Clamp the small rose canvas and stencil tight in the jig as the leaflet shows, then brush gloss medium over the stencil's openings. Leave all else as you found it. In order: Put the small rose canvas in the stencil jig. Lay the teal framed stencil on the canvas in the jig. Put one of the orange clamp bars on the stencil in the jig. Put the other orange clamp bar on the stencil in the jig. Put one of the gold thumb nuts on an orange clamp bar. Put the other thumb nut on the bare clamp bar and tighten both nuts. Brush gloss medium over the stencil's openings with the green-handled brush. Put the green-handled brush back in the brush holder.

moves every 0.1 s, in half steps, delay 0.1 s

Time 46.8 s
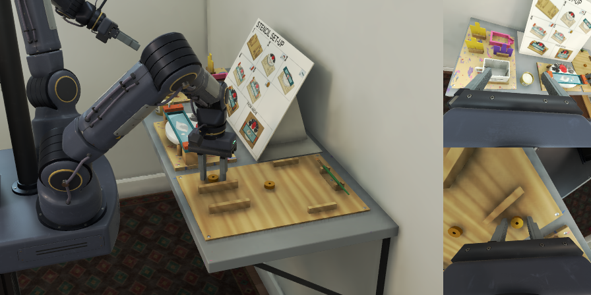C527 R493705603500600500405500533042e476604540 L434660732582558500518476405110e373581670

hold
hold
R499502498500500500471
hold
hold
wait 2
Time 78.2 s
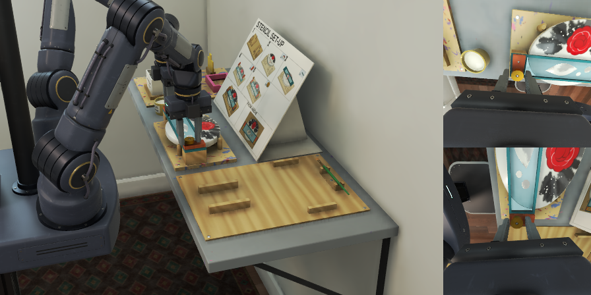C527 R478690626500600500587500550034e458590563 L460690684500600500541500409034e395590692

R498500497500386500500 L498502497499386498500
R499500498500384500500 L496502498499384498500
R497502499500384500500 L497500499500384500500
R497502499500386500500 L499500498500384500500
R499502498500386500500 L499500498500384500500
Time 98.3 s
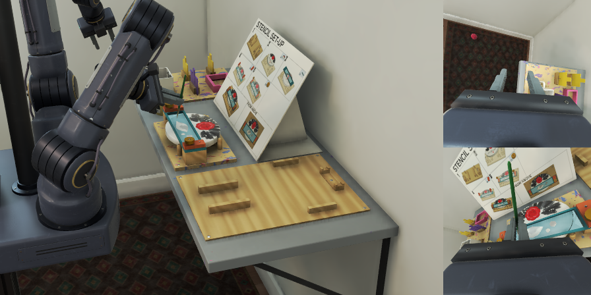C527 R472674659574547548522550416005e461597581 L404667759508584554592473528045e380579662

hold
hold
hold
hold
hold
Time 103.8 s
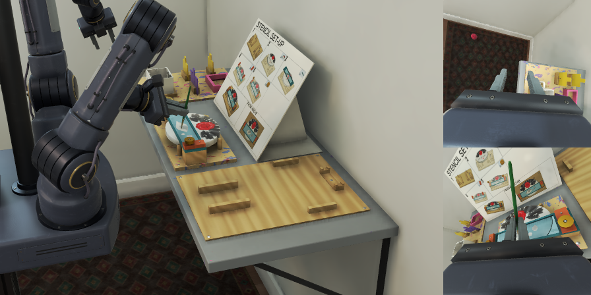C527 R476677647574546549523550417005e463595572 L404667759508584554592473528045e380579662

R508504486
R507498489
R504488491
R499470498498500501500
R497454506497500502500
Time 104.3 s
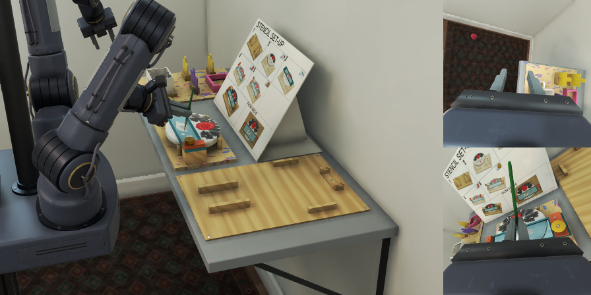C527 R477675644574547548523549416005e461593568 L404667759508584554592473528045e380579662

R492444530490500503500e477480476
R484446557487498505500e486492503
R480464583483496507500
R477484594482496508500
R476494599479496507500
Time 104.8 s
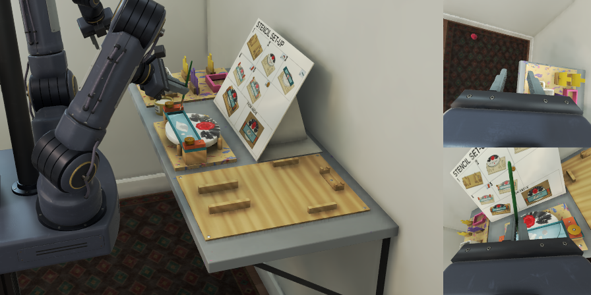C527 R474663658571556543522540411005e458592573 L404667759508584554592473528045e380579662

R477496601479496507500
R478498598479494507500
R478498598480494509500
R477498596480496509500
R476498599479496507500
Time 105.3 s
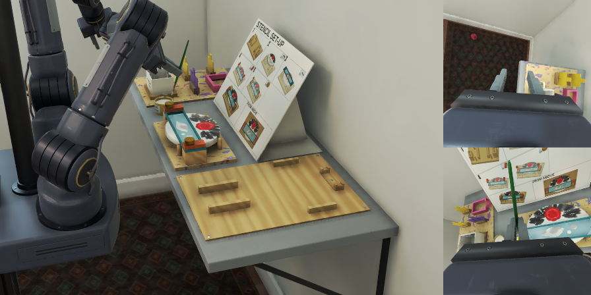C527 R468662686564569533523523406005e455603598 L404667759508584554592473528045e380579662

R475500602481496506500
R476508595485496506500
R481528571490496503500
R488546548494498501500
R495550524
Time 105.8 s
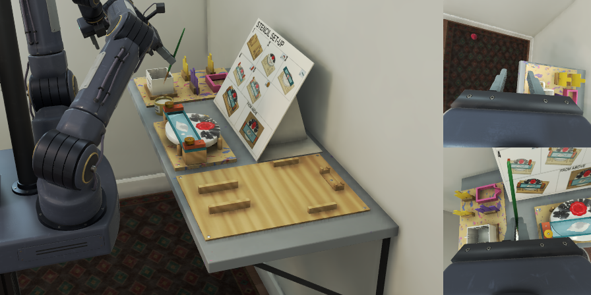C527 R462666709559577523525509404005e443620620 L404667759508584554592473528045e380579662

R499542505500500500500
R501522497
R501508497
hold
hold
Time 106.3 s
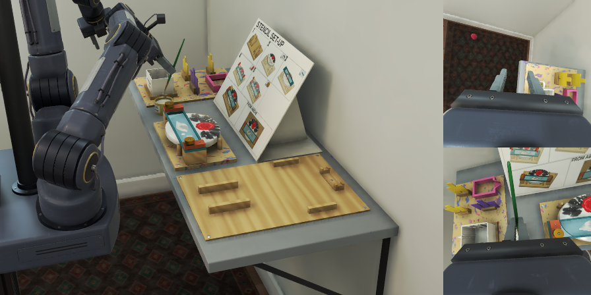C527 R462673711559578522525509404005e443623621 L404667759508584554592473528045e380579662

hold
hold
hold
hold
hold
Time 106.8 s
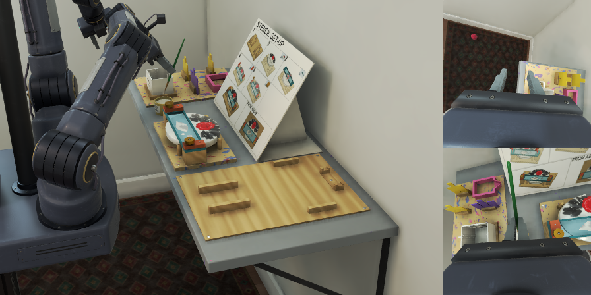C527 R462673711559578522525509404005e443623621 L404667759508584554592473528045e380579662

hold
hold
hold
hold
hold
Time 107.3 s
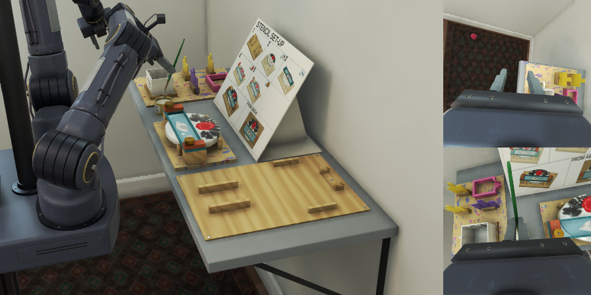C527 R462673711559578522525509404005e443623621 L404667759508584554592473528045e380579662

hold
hold
hold
hold
hold
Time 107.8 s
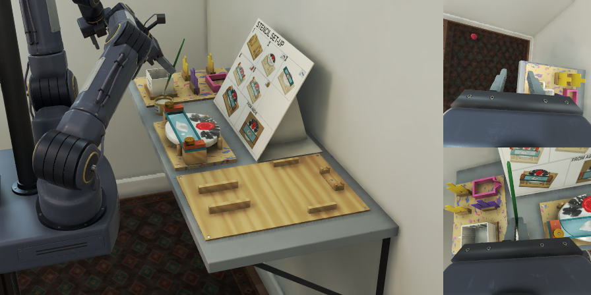C527 R462673711559578522525509404005e443623621 L404667759508584554592473528045e380579662

hold
hold
hold
hold
hold
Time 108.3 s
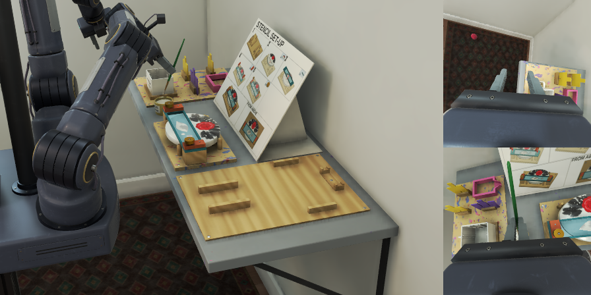C527 R462673711559578522525509404005e443623621 L404667759508584554592473528045e380579662

hold
hold
hold
hold
hold
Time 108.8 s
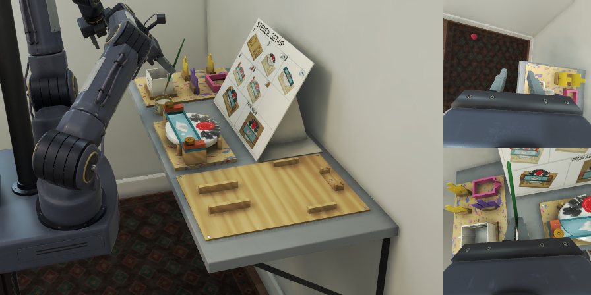C527 R462673711559578522525509404005e443623621 L404667759508584554592473528045e380579662

hold
hold
hold
R498516497
R501530497
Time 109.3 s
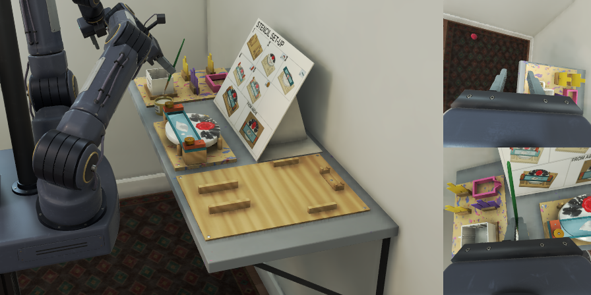C527 R462673711559578522525509404005e444623622 L404667759508584554592473528045e380579662

R501538497
R501538497503500501500
R498534497
R498528497
R498518497
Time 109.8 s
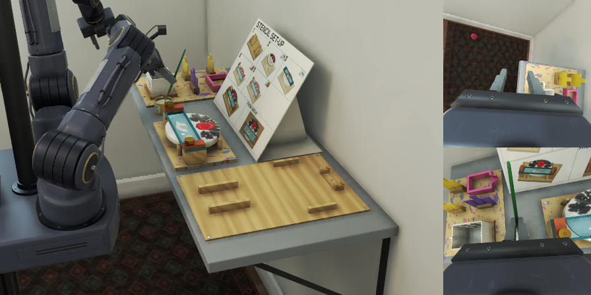C527 R462683711559578523525510404005e445626622 L404667759508584554592473528045e380579662

hold
hold
hold
hold
R499476498
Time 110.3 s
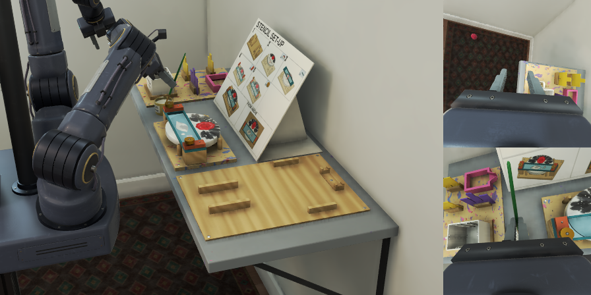C527 R462684711559578523525510404005e446626622 L404667759508584554592473528045e380579662

R499450498
R497426495502500499500
R499416487505502497500
R504428463511502496500
R510448437517502493500
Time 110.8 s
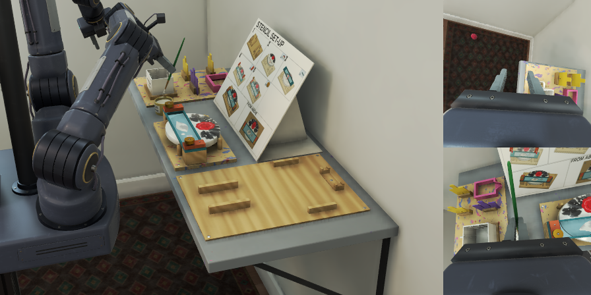C527 R462668710560576525524512404005e446617617 L404667759508584554592473528045e380579662

R515472418518504492500
R517492409521506493500
R518504407521506493500
R516506408521504493500
R517506405523504492500e521458419
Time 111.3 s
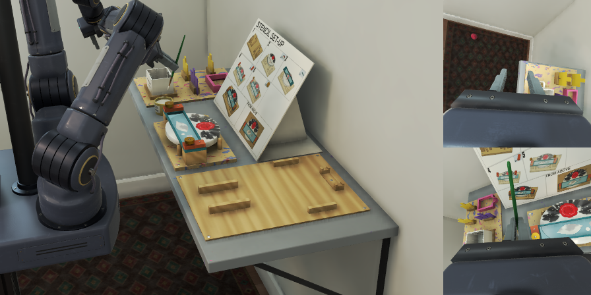C527 R467663688566566536523529407005e455600594 L404667759508584554592473528045e380579662

R516506408522504490500
R517506409520504491500
R517510409518506492500
R515528418518506495500
R510544437515504494500
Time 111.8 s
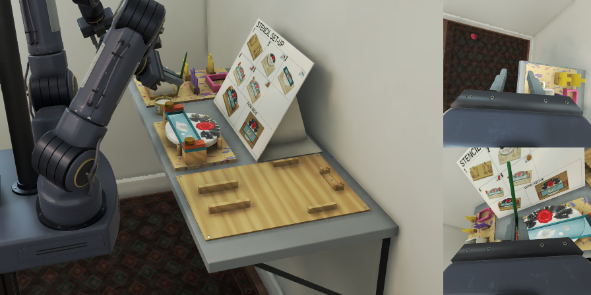C527 R472665664572552546523545413005e457593577 L404667759508584554592473528045e380579662

R506548462511502496500
R502544483
R499528494
hold
hold
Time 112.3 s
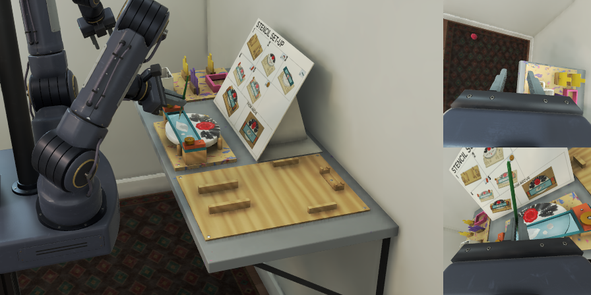C527 R473674657574547548523550416005e459595579 L404667759508584554592473528045e380579662

hold
hold
hold
hold
hold
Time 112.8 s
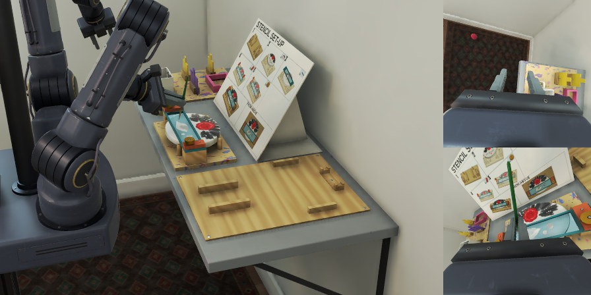C527 R473674657574547548522550416005e459595579 L404667759508584554592473528045e380579662

hold
hold
hold
hold
hold
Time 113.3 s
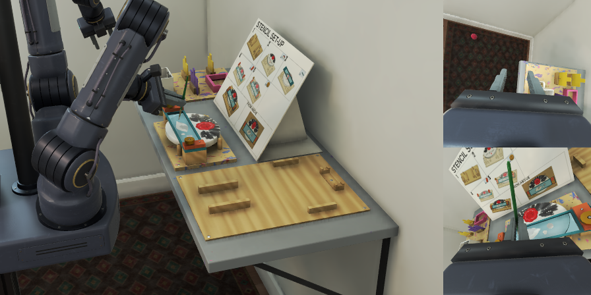C527 R473674657574547548522550416005e459595579 L404667759508584554592473528045e380579662

hold
hold
hold
hold
hold
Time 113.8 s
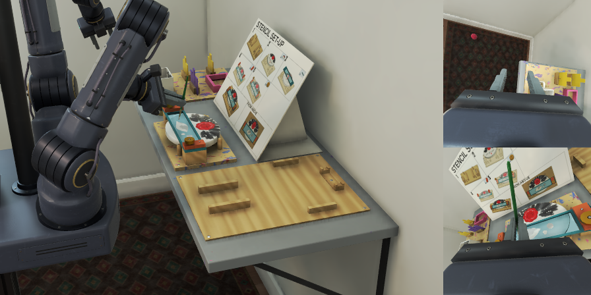C527 R473674657574547548522550416005e459595579 L404667759508584554592473528045e380579662

hold
hold
hold
hold
hold
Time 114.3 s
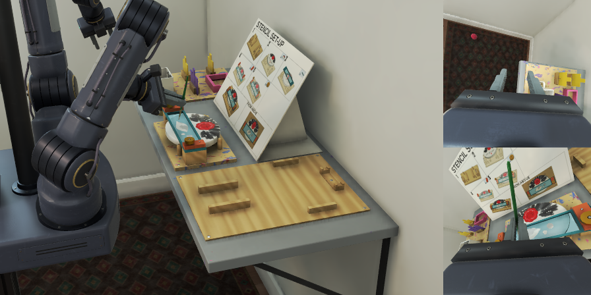C527 R473674657574547548522550416005e459595579 L404667759508584554592473528045e380579662

hold
hold
hold
hold
hold
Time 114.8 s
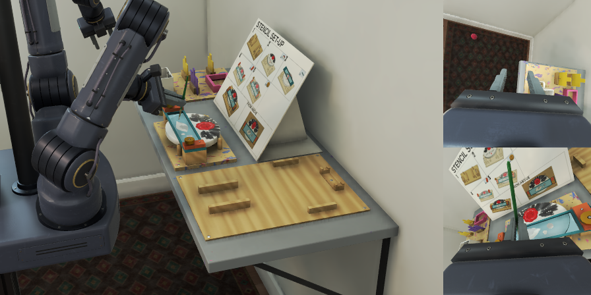C527 R473674657574547548522550416005e459595579 L404667759508584554592473528045e380579662

R499508498
R500514496
R500516496e507510508
R500514496
R503510494499500498500
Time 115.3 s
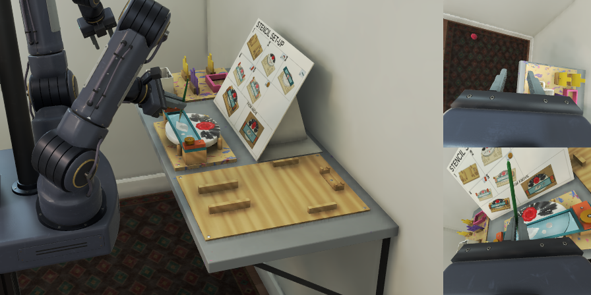C527 R473677657574547548522550416005e460596581 L404667759508584554592473528045e380579662

R505504488
R509504483
R510504481
R511504480
R510504478
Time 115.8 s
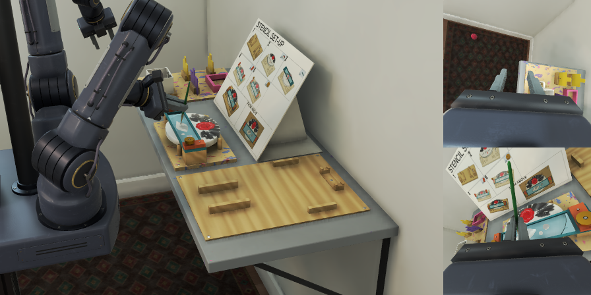C527 R475677654574546548523550417005e461596578 L404667759508584554592473528045e380579662

R508504474
R507504475
R507504475
R507504475
R507504475
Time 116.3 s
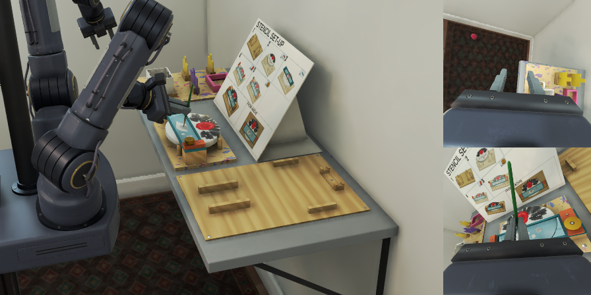C527 R477677649574546548523550417005e461594574 L404667759508584554592473528045e380579662

R503504477
R504504479
R504504484
R503498489
R498492497
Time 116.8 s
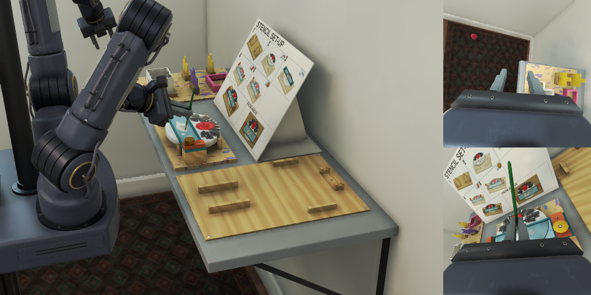C527 R478677645574547548523550416005e461593570 L404667759508584554592473528045e380579662

R489490518
R480492541
R473498554
R472502555e498516549
R478504542
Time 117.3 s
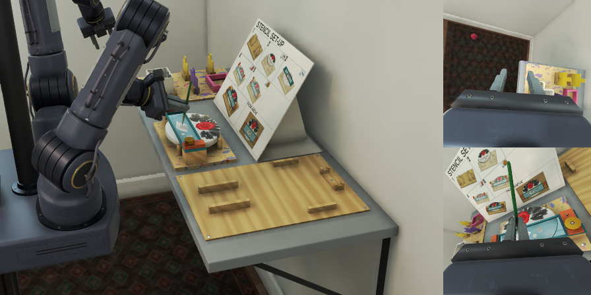C527 R474675654574547547523549416005e459595579 L404667759508584554592473528045e380579662

R485506527
R493510511
R497514499
R502510492
R505504488
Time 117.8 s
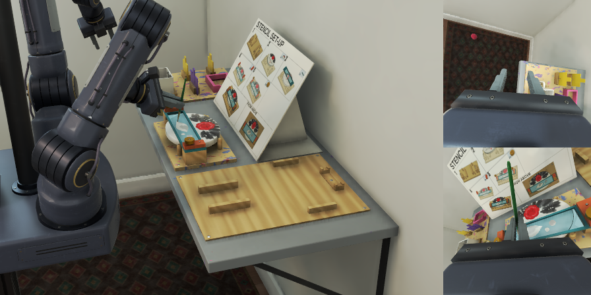C527 R472677659574547548523550416005e460597583 L404667759508584554592473528045e380579662

R512504484
R518504483
R521504481
R521504481
R518504478
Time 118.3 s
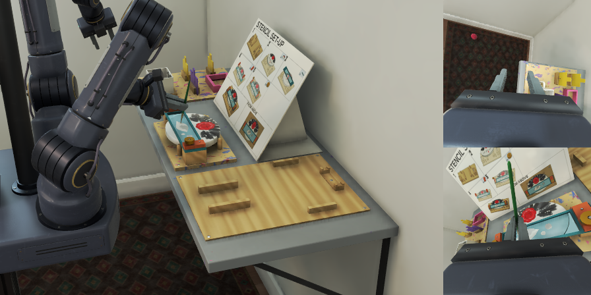C527 R475677656574547548523550417005e461596579 L404667759508584554592473528045e380579662

R517504477
R513504474
R510504473
R507504473
R505504472
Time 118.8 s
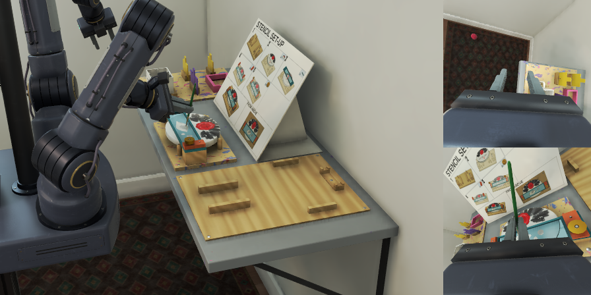C527 R479677651574546548523550417005e462595574 L404667759508584554592473528045e380579662

R501504474
R500504475
R498504476
R498504476
R497504479
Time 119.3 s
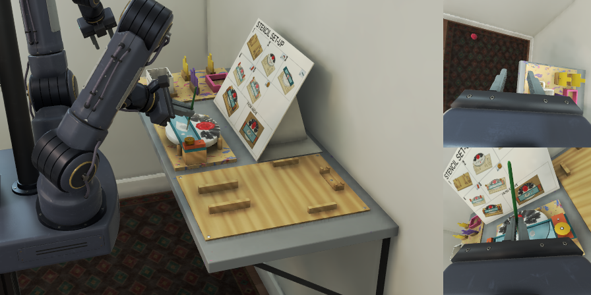C527 R479677645574546548523550417005e461593570 L404667759508584554592473528045e380579662

R499504482
R500498488
R500492491
R490494487
R480500481
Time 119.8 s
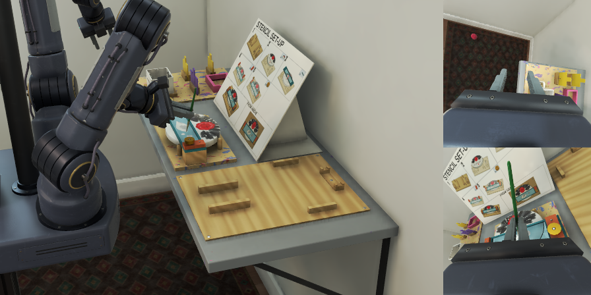C527 R479676642574547548523549416005e460591567 L404667759508584554592473528045e380579662

R483508487
R493512492
R500510496
R500504493
R501504490
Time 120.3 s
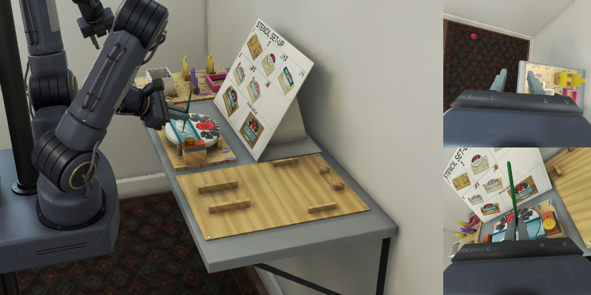C527 R476677640574547548523550416005e460591568 L404667759508584554592473528045e380579662

R501504490
R501504490
R501504490
R501504490
R501504490
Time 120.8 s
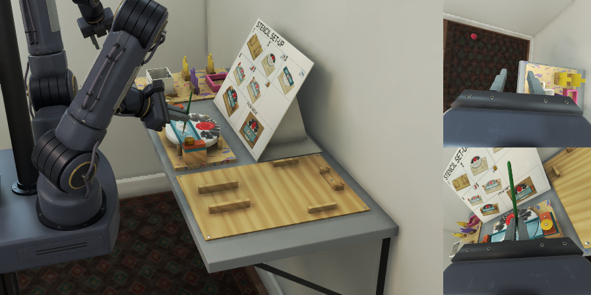C527 R477677638574546548523550416005e459591567 L404667759508584554592473528045e380579662

R502498492
R501494495e497496483
R499494505
R497498518
R497506515
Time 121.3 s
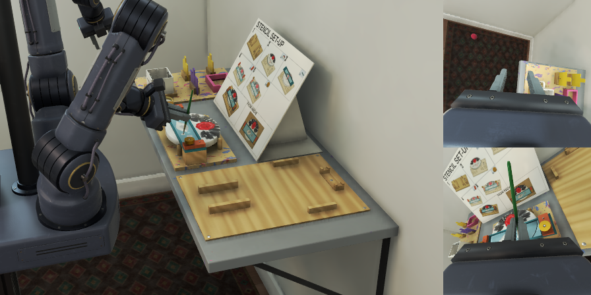C527 R477676639574547547523549416005e460591566 L404667759508584554592473528045e380579662

R499512503
R500510496
R500506493
R501504490
R503504489
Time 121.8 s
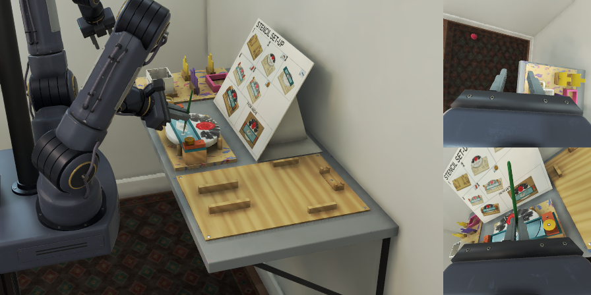C527 R477677640574546548523550417005e460592568 L404667759508584554592473528045e380579662

R503504489
R500504488
R499504489
R500504491
R500498493
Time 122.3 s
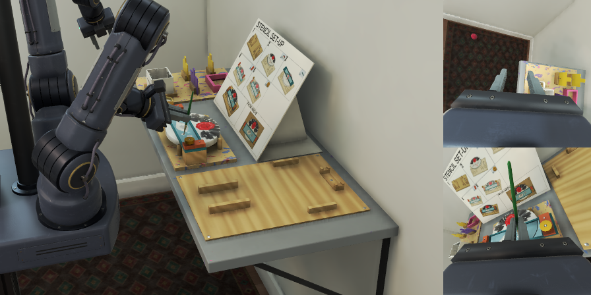C527 R477677638574546548523550416005e460592566 L404667759508584554592473528045e380579662

R503494494
R511494496
R518498499
R513502499
hold
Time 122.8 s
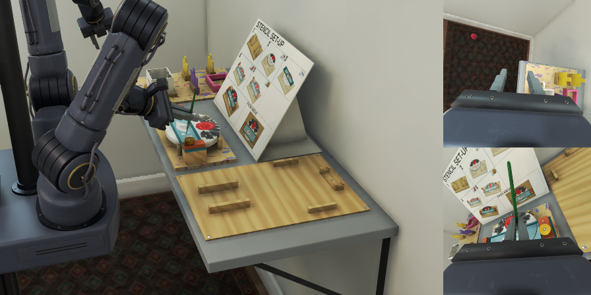C527 R480676638574547547523549416005e460591563 L404667759508584554592473528045e380579662

hold
hold
hold
hold
R497502499
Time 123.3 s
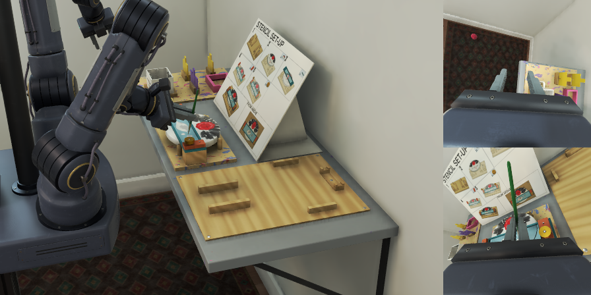C527 R480676638574547548523549416005e460591563 L404667759508584554592473528045e380579662

hold
hold
R499502498
hold
hold
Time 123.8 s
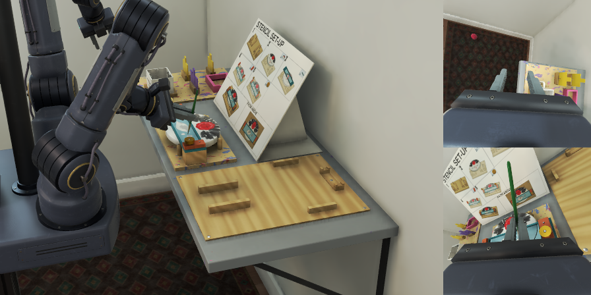C527 R480676638574547548523549416005e460591564 L404667759508584554592473528045e380579662

R499508498
R500512496
hold
R500508493
R499508489
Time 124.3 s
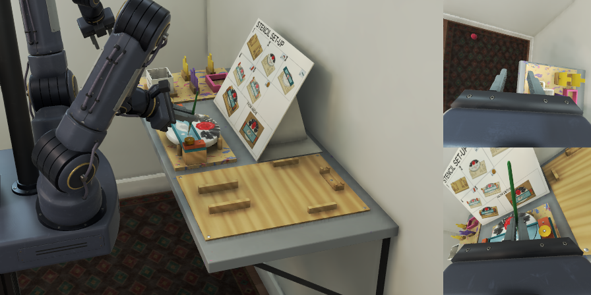C527 R480677638575546548523550417005e461592564 L404667759508584554592473528045e380579662

R498508488
R498506488
R501506486
R503506485
R505506485
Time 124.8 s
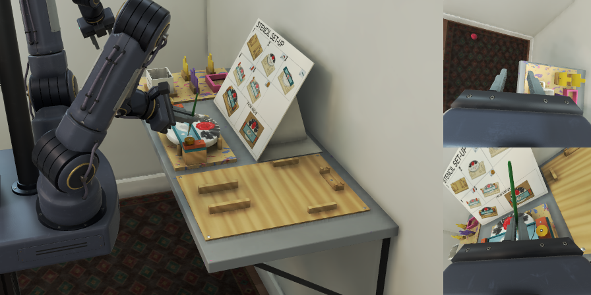C527 R480677636574546548523550417005e461591562 L404667759508584554592473528045e380579662

R505506488
R503504489
R502498492
R501494495
R499496510
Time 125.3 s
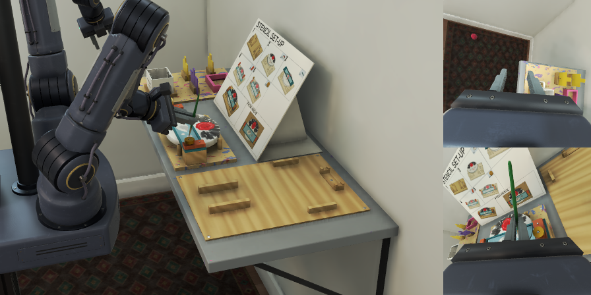C527 R481677634574547548523550416005e460590560 L404667759508584554592473528045e380579662

R495500528
R497508523
R500510507
R500508496
R500508493
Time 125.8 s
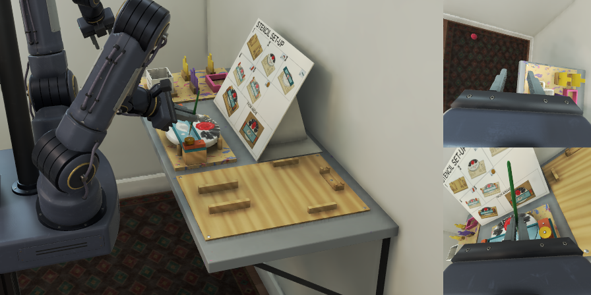C527 R481677638575547548523549416005e461591564 L404667759508584554592473528045e380579662

R504508491
R506506490
R506506487
R505506485
R503506485
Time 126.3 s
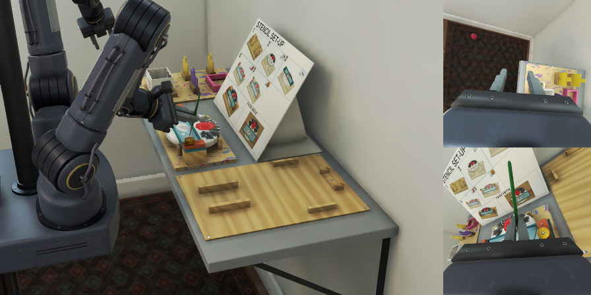C527 R482677637574546548523550417005e461591562 L404667759508584554592473528045e380579662

R501506486
R499506487
R500504488
R501498490
R500494491
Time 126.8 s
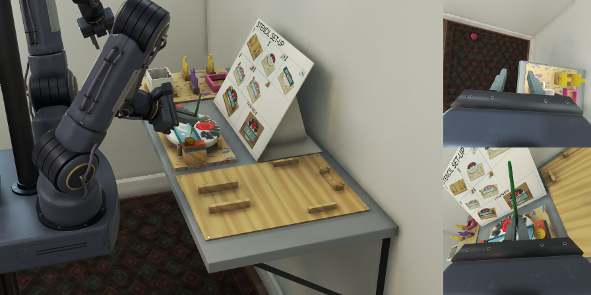C527 R482677635574546548523550416005e460591561 L404667759508584554592473528045e380579662

R499494494
hold
hold
hold
R501480490501504502500
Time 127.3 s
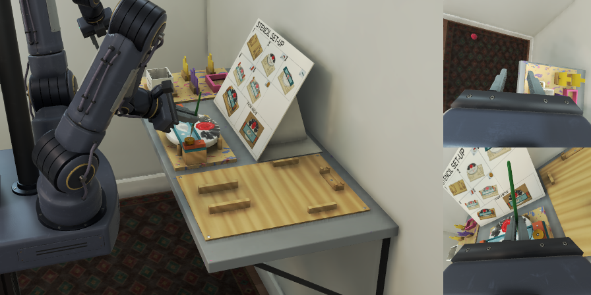C527 R482676634574547548523549416005e459590559 L404667759508584554592473528045e380579662

R506458478503512505500
R515450454507528512500
R529456430512542521500
R541478414515548526500
R547500409519550529500
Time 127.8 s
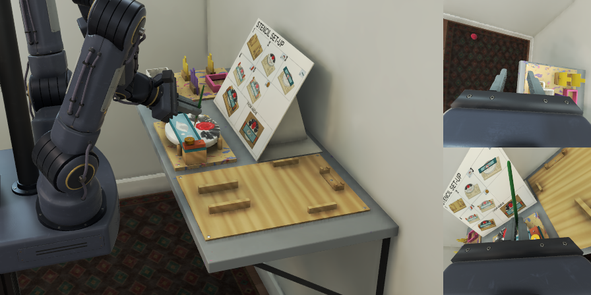C527 R487666623578553533497556417005e447584543 L404667759508584554592473528045e380579662

R552514406521550529500
R555518406524546530500
R562522414530542532500
R572526424533538534500
R586532444534532536500
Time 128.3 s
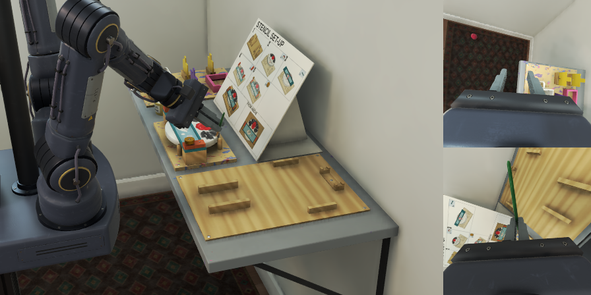C527 R502669600570570515449564443005e439584531 L404667759508584554592473528045e380579662

R596536462534526536500
R597538481533516534500e565526488
R604538496535510533500e588544480
R602538509532504532500
R597538521528498532500
